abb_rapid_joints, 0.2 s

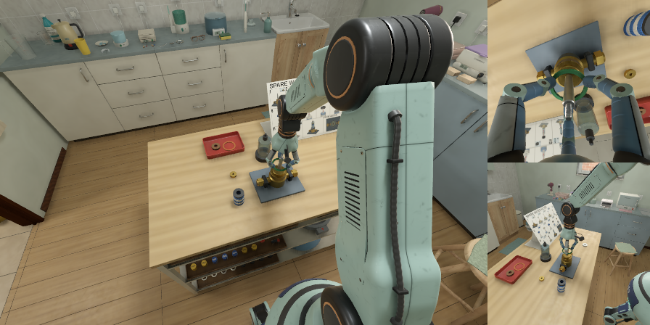R joints 11 31 104 1 40 -52, 480 -97 944, 0 -1 -100, 76 65 0, 49, tips 0 -31 146, 29 17 146, -28 16 147. Torso joints 306. Base. Camera 43 187 1553, 60 -19 -77, -30 -96 0
MoveAbsJ [11.1,30.7,103.6,1.1,40.3,-52.1], vmax, fine, tool0;
g_MoveTo 48.8;
Set_thumb [0.0,-31.1,146.2];
Set_index [29.3,16.6,146.4];
Set_middle [-28.5,15.7,146.6];
Set_torso [306.0];
Set_base [0.0,0.0,0.0];

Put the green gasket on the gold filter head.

MoveAbsJ [11.0,33.3,104.1,1.2,36.9,-52.2], vmax, fine, tool0;
g_MoveTo 34.1;
Set_thumb [0.0,-21.8,143.4];
Set_index [15.6,8.6,141.4];
Set_middle [-16.0,9.1,141.9];
Set_base [0.1,0.0,0.0];
